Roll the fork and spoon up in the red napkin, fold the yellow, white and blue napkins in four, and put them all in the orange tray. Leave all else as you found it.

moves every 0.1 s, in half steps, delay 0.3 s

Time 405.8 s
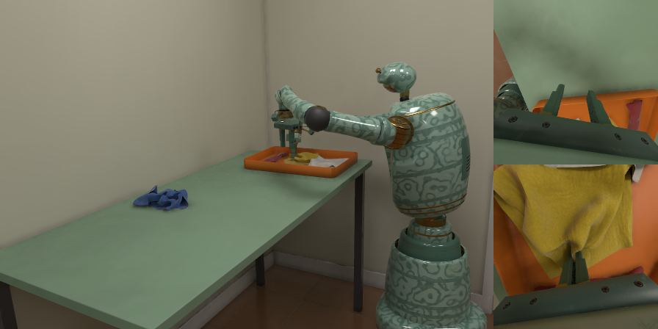C514 R556631803485598488472484405003e634590800 L542598715500600500439500579043e564558647

R500500500507500498510
hold
R502500501502500501520
hold
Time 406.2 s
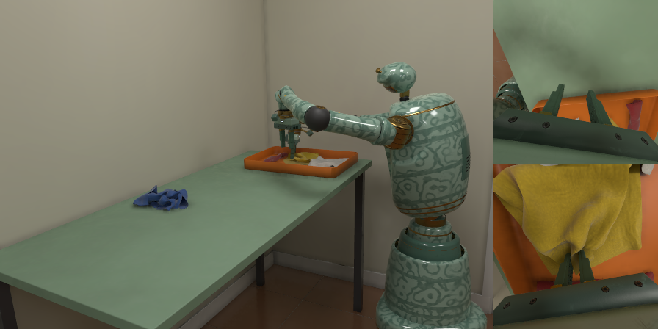C514 R555631803489599500471497404014e633589797 L541598714500600500439500579043e564558647

R501500498503500499512
hold
R500498500502500501511
hold
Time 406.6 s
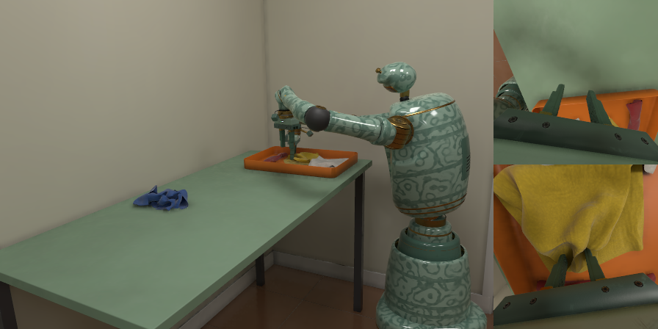C514 R556631803489599501471498404045e633589797 L541598714500600500439500579043e564558647

R502500501500502500511
R503500499501502498500
R503494499503500499500
R503468499
